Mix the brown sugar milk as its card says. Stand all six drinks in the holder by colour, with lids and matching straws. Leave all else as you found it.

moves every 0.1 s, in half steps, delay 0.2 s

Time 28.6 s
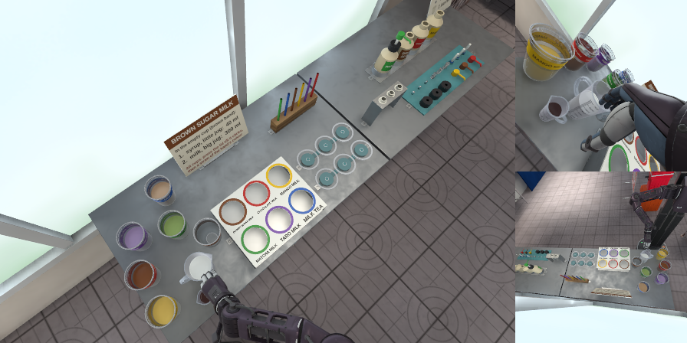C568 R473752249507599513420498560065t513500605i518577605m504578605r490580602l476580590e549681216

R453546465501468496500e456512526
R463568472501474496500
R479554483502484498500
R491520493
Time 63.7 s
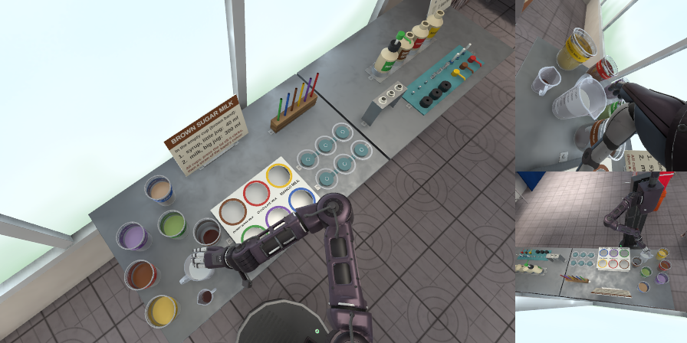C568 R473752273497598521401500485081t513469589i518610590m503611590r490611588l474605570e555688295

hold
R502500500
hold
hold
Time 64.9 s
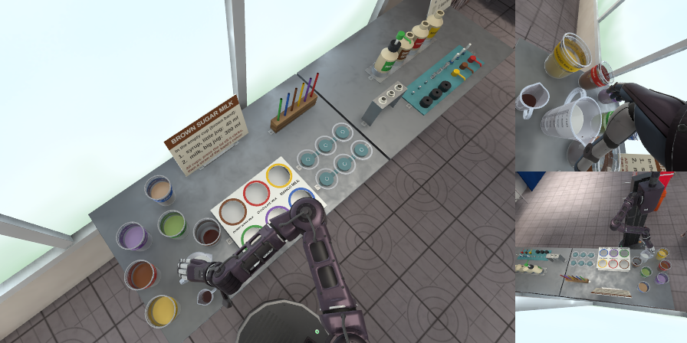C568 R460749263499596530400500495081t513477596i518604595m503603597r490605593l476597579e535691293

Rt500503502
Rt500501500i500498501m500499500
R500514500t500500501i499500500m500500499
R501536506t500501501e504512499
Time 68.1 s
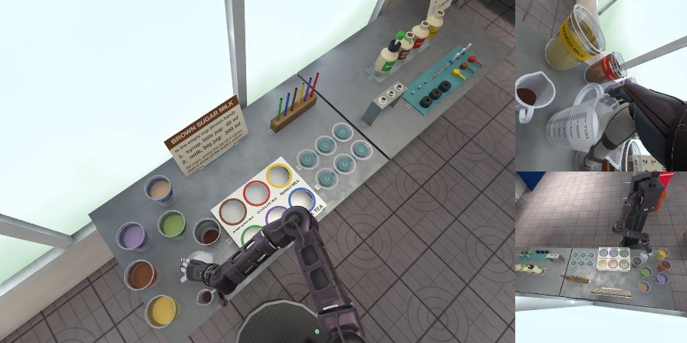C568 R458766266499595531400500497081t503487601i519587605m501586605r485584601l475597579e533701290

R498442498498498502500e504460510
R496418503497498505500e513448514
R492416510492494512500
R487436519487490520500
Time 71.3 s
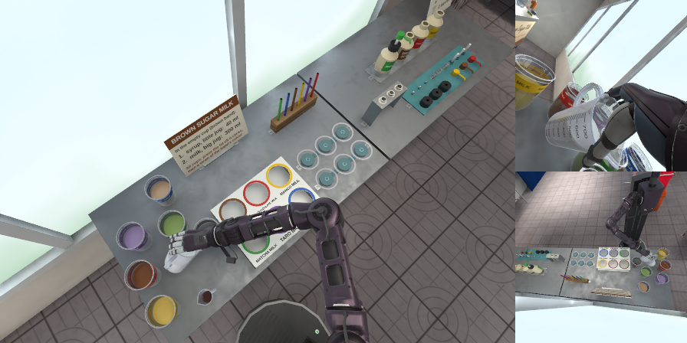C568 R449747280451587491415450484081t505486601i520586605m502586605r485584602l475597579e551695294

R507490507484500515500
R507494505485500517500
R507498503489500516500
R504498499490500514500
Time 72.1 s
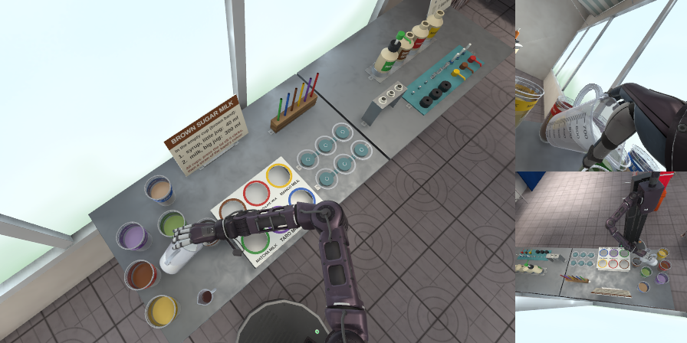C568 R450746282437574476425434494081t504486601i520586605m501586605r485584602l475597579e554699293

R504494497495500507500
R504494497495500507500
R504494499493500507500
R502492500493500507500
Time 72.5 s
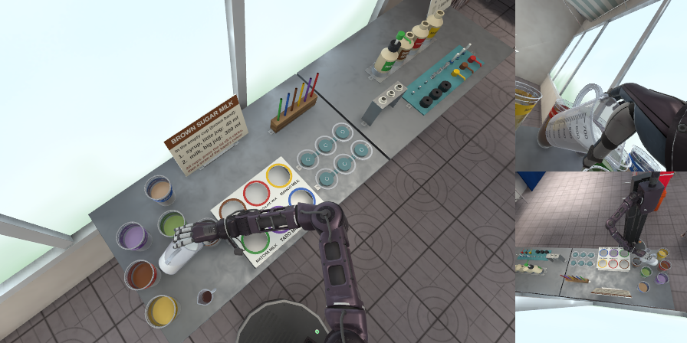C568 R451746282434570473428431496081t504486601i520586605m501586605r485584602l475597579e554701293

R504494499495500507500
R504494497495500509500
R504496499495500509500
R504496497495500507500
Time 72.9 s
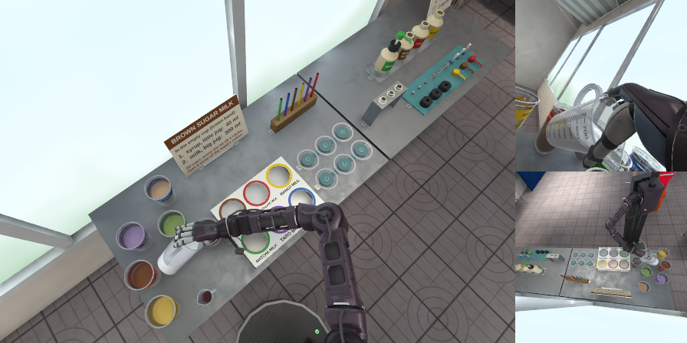C568 R451745283432567471430428499081t504486601i520586605m501586605r485584602l475597579e555702293

R504496499495500507500
R504498499493500507500
R504498499493500507500
R504496497495500507500
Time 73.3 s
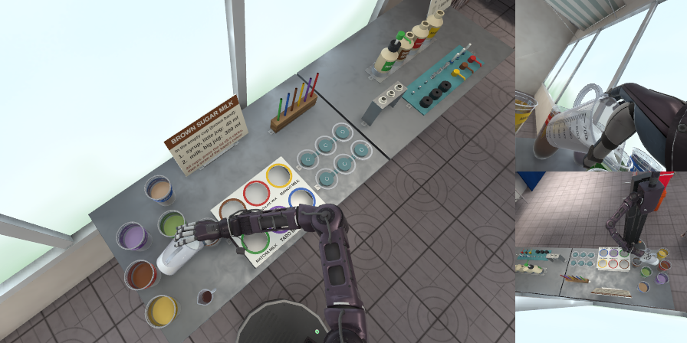C568 R452745283429563469433425501081t504486601i520586605m501586605r485584602l475597579e555703292

R504496497495500507500
R504496499495500507500
R504498499493500507500
R502496500493500507500
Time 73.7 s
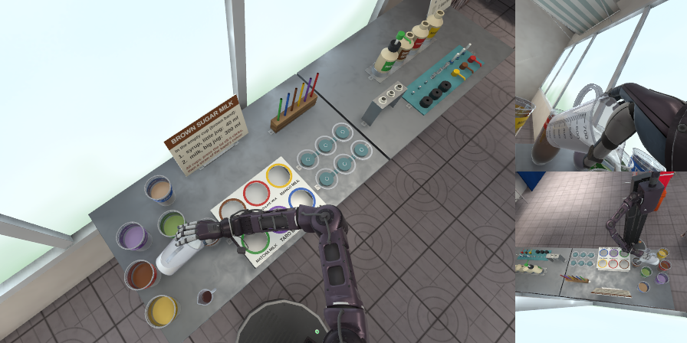C568 R452745283426559467436423504081t504486601i520586605m501586605r485584602l475597579e555705292

R504498497495500507500
R504498499495500509500
R504498499495500509500
R502496500495500507500
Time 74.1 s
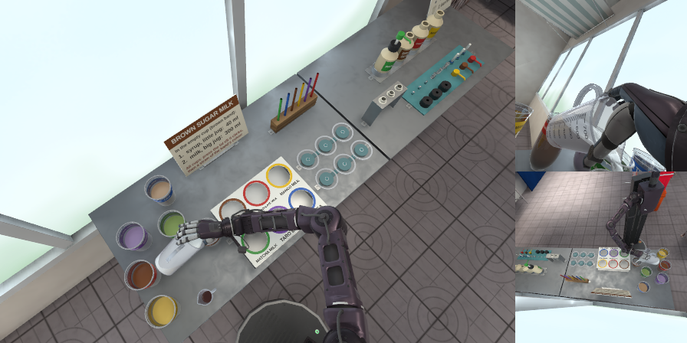C568 R452745284424555464439421507081t504486601i520586605m501586605r485584602l475597579e555706291

R504496499495500507500
R504496499493500507500
R504496499493500507500
R504496499495500507500
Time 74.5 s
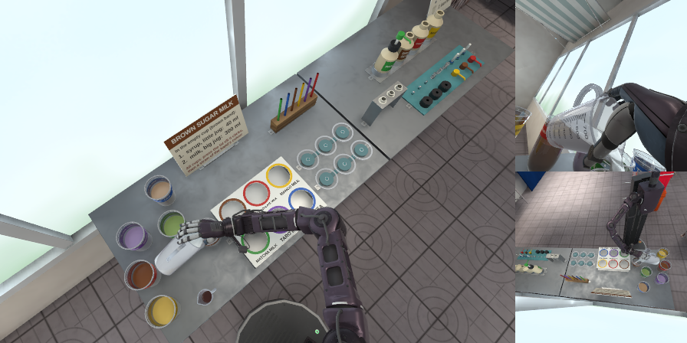C568 R453745284422551463443418509081t504486601i520586605m501586605r485584602l475597579e554707291

R504496499495500507500
R504498499495500507500
R504498497495500507500
R504496497495500507500
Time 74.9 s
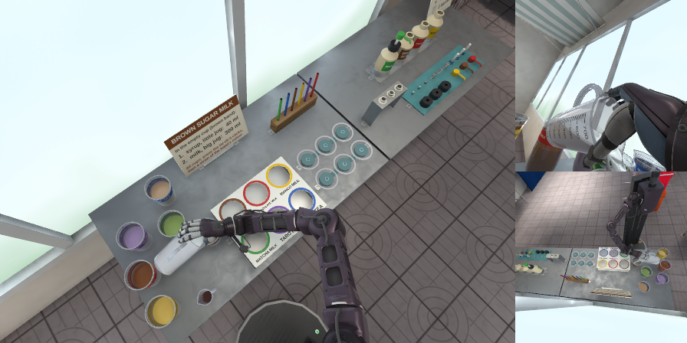C568 R453744285420546461446417512081t504486601i520586605m501586605r485584602l475597579e554709290

R504494499493500507500
R502496500493500507500
R502496500495500507500
R504496499495500507500
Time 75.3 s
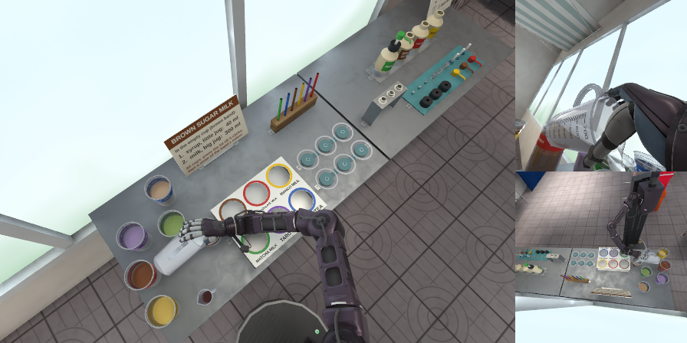C568 R454744285418541460449415515081t504486601i520586605m501586605r485584602l475597579e554710290

hold
hold
hold
hold
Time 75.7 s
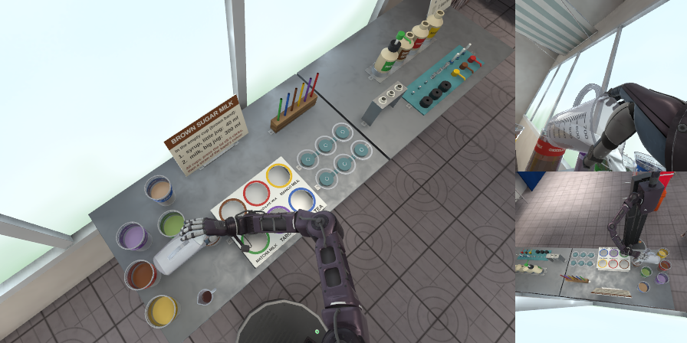C568 R454744285417537458452414518081t504486601i520586605m501586605r485584602l475597579e553711289

hold
hold
hold
hold
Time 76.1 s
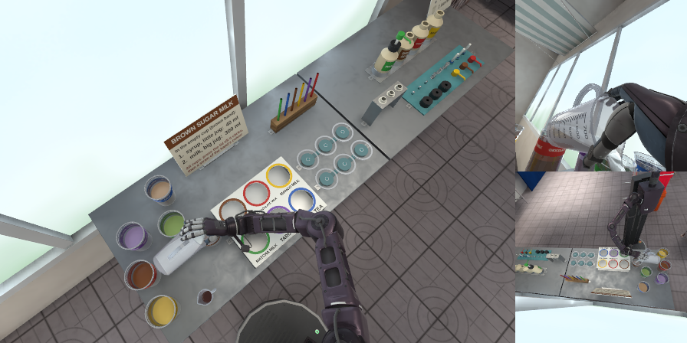C568 R454744285417537458453414518081t504486601i520586605m501586605r485584602l475597579e553711289

hold
hold
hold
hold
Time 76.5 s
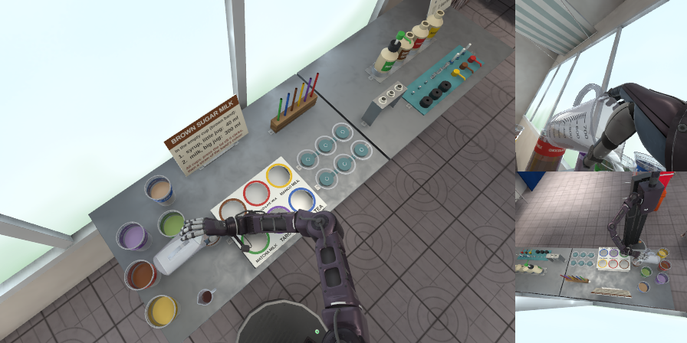C568 R454744285417537458453414518081t504486601i520586605m501586605r485584602l475597579e553711289

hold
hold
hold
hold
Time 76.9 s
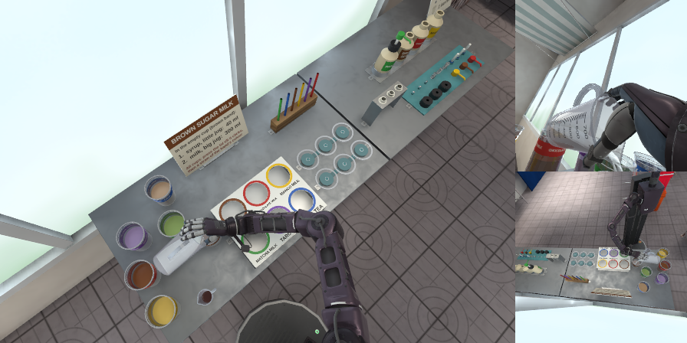C568 R454744285417537458453414518081t504486601i520586605m501586605r485584602l475597579e553711289

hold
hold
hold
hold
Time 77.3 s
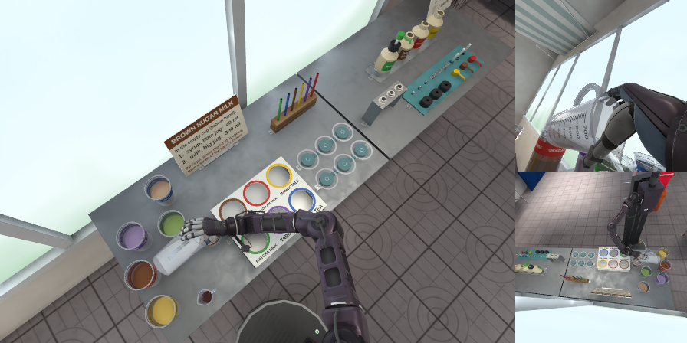C568 R454744285417537458453414518081t504486601i520586605m501586605r485584602l475597579e553711289

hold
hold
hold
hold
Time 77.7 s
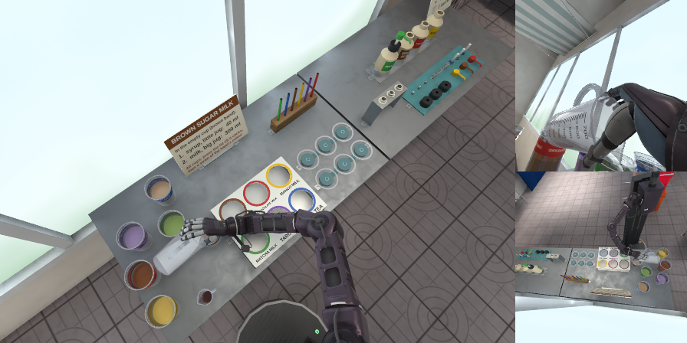C568 R454744285417537458453414518081t504486601i520586605m501586605r485584602l475597579e553711289

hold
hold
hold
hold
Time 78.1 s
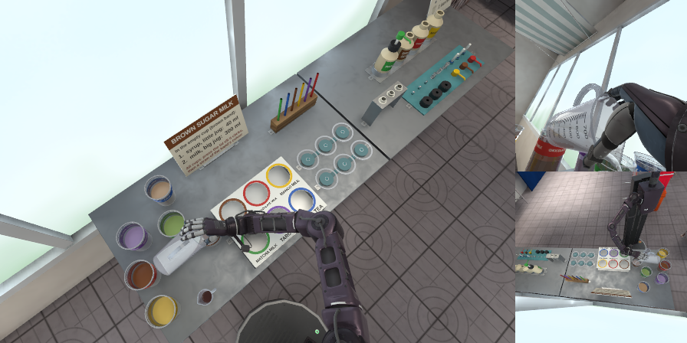C568 R454744285417537458453414518081t504486601i520586605m501586605r485584602l475597579e553711289

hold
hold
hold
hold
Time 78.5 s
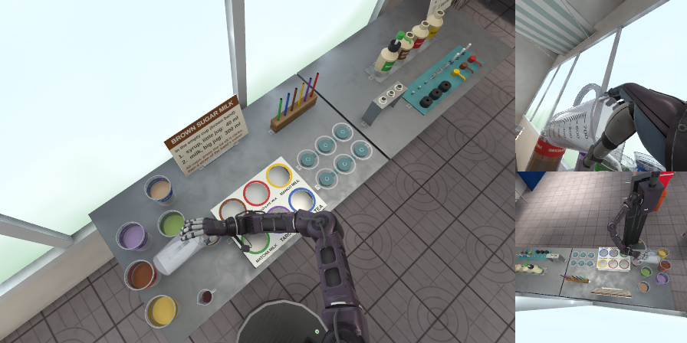C568 R454744285417537458453414518081t504486601i520586605m501586605r485584602l475597579e553711289

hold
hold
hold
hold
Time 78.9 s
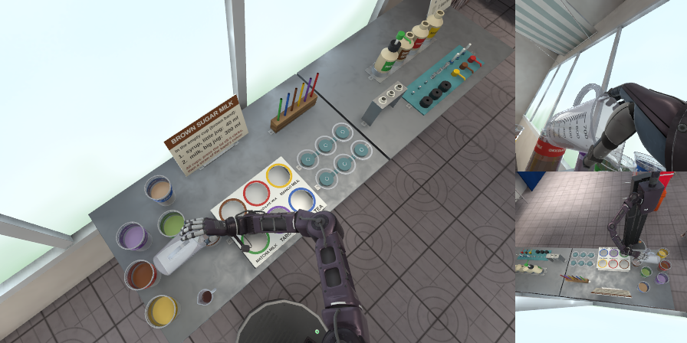C568 R454744285417537458453414518081t504486601i520586605m501586605r485584602l475597579e553711289

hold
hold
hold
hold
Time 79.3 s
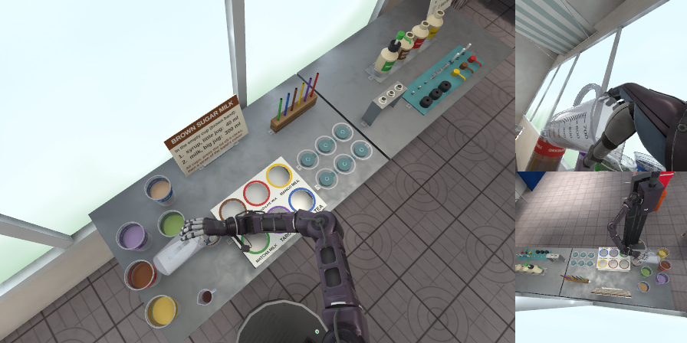C568 R454744285417537458453414518081t504486601i520586605m501586605r485584602l475597579e553711289

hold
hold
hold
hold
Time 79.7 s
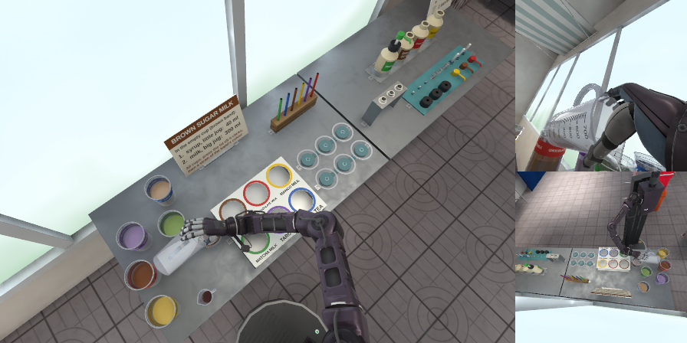C568 R454744285417537458453414518081t504486601i520586605m501586605r485584602l475597579e553711289

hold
R497500492500502490500
R492500489502502479500
R490496488510502474500
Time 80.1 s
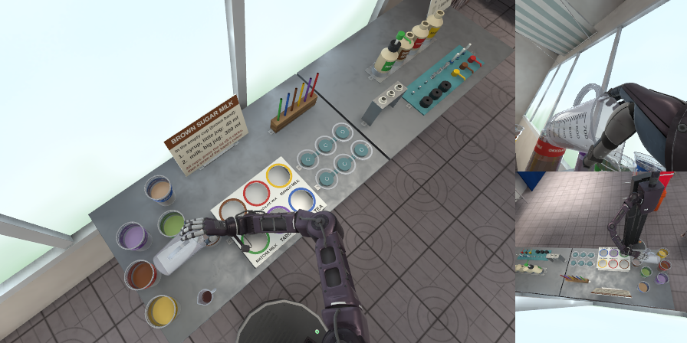C568 R454744285417537458453414518081t504486601i520586605m501586605r485584602l475597579e553711289

R490494488518500473500
R488498488523500472500
R487500486525500471500
R490502488524500474500
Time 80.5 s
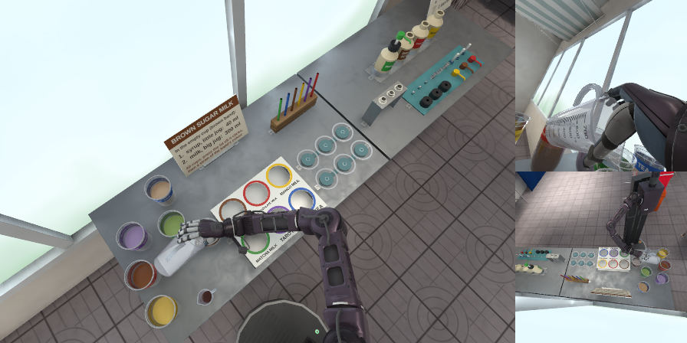C568 R452744284424553462439422513081t504486601i520586605m501586605r485584602l475597579e555707291

R492500487524502474500
R497486482522504474500
R502472475520506474500
R507472470520508472500
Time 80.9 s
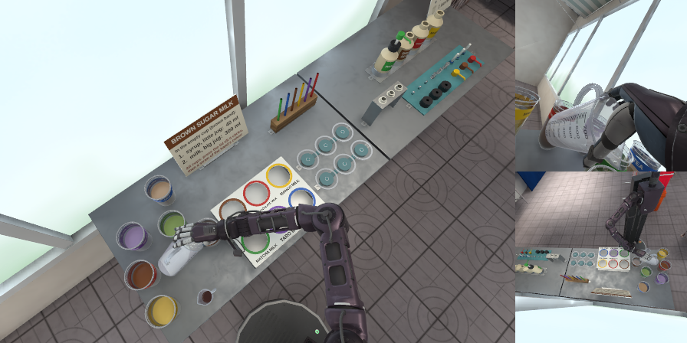C568 R451746282436572473425434501081t504486601i520586605m501586605r485584602l475597579e555701293

R509484468519510470500
R509494468519510470500
R507498468521510470500
R505502469522508472500
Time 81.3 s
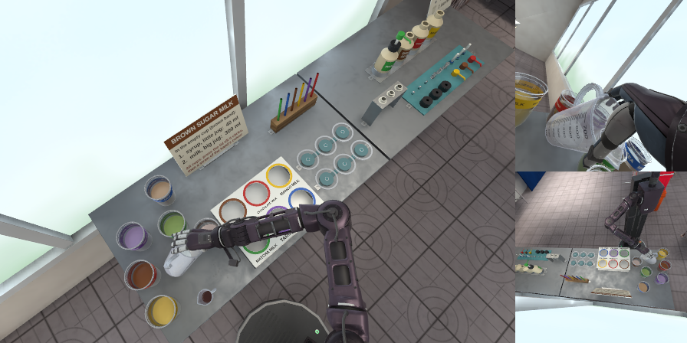C568 R452742277452587488413451498081t504486601i520586605m501586605r485584602l475597579e556698293

R505504469522508472500
R507508468519510470500
R507514468521510470500
R507526468521510470500
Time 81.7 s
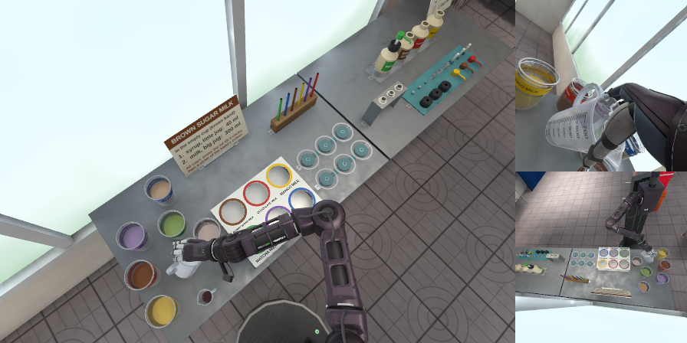C568 R454743272470595503405470498081t504487601i520586605m502586605r485584602l475597579e551698293

R505542471519510470500
R504564475516508477500
R503580481513506483500
R504572489507502491500
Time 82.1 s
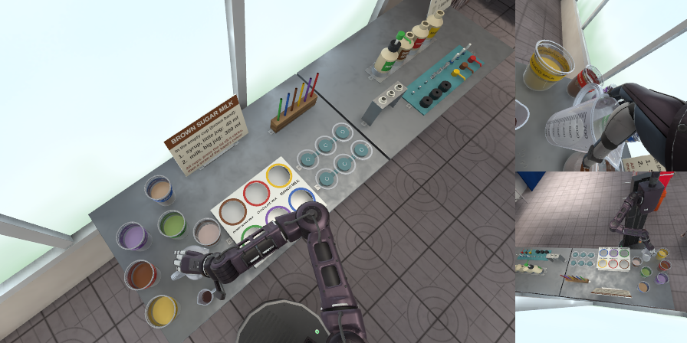C568 R456749267491598518400491502081t504487601i520586605m501586605r485584602l475597579e541699292

R503552493
R501536496e495512495
R501526496e495508495
R500514498
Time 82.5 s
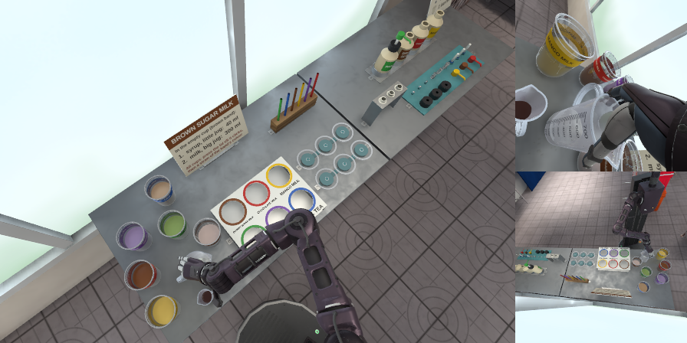C568 R456763265500597524400499504081t504487601i520586605m502586605r485584602l475597579e536706289

hold
hold
hold
R500504500500500500500
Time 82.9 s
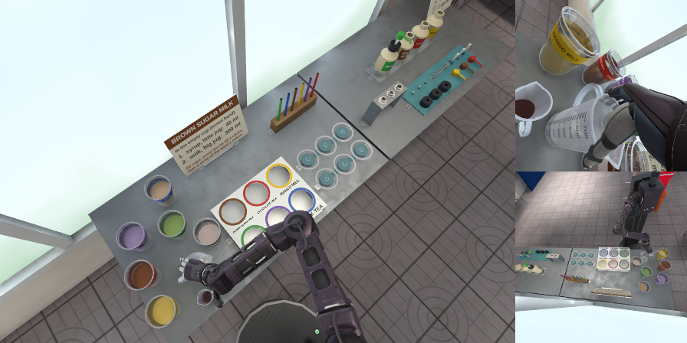C568 R456766265500597524400499504081t504487601i520586605m501586605r485584602l475597579e535707289

hold
hold
hold
hold
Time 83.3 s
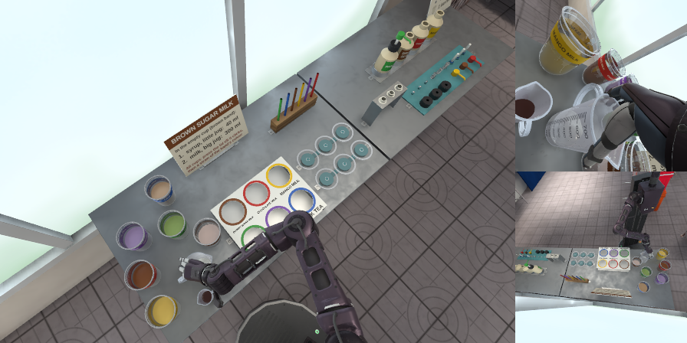C568 R456766265500597524400499504081t504487601i520586605m501586605r485584602l475597579e535707289

hold
hold
hold
hold
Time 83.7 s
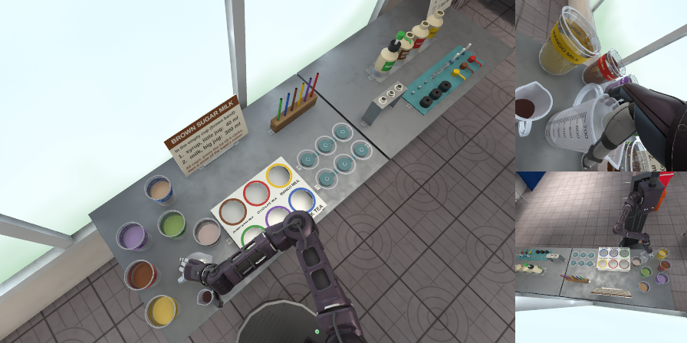C568 R456766265500597524400499504081t504487601i520586605m501586605r485584602l475597579e535707289

hold
Rt497528505i499498501m501496501r501494501
Rt493493495i502515494m500515497r498513497
Rt493490493m500520494r497519493
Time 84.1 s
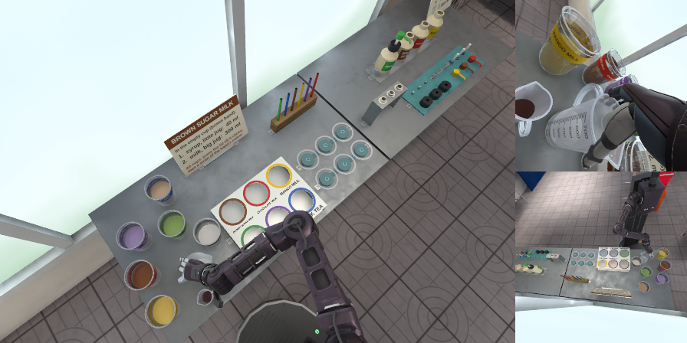C568 R456766265500597524400499504081t504487601i520586605m501586605r485584602l475597579e535707289

Rt496490493i502509495m500520493r496518492
R500502498500500498500t499492494i502507495m499509497r497512495
R502500498t501496498i499501499m501498502r501502500
Rt502499500i498500500m501493504r503497503
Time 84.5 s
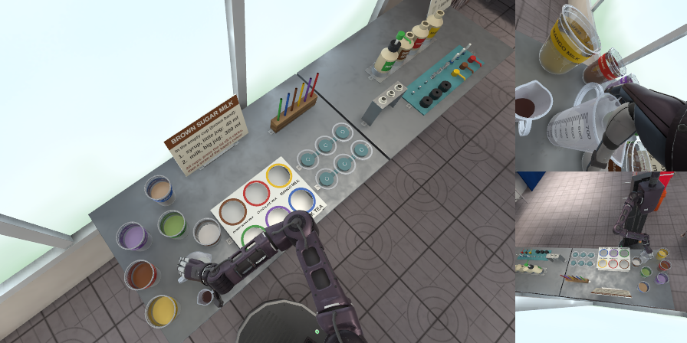C568 R456766265500597524400499504081t497478595i522600599m501604601r484600596l475597579e535707289

Rt502500501i497499501m502493503r503495503
Ri497500500r502497502
Ri498500500
Rr501499501
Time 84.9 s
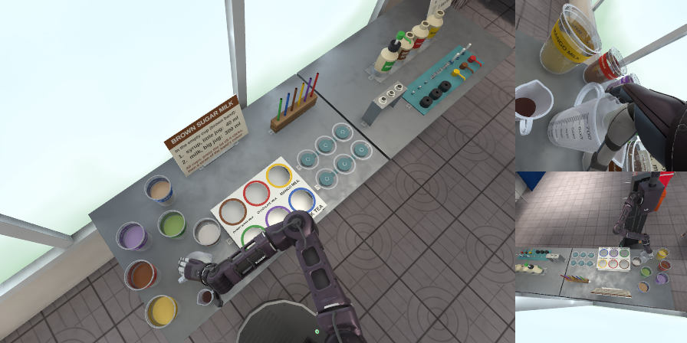C568 R456767265501597524400500504081t499475594i521599600m502601603r486602597l476597579e535707289

hold
hold
R499468492
R500436488
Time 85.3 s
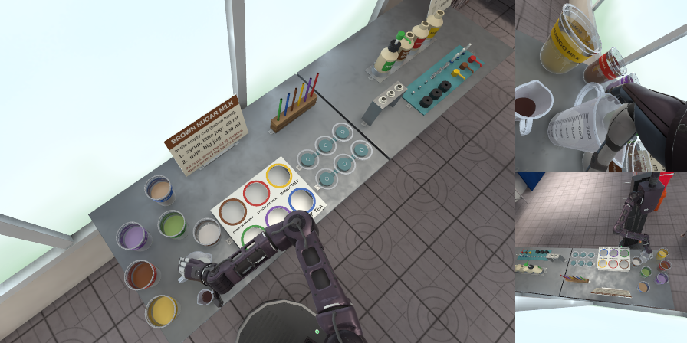C568 R456767265501597524400500504081t499475594i519599600m503600603r488601598l476597579e535707289

R499408484t500501501
R501408482
R500436486
Rt501499500r501500500
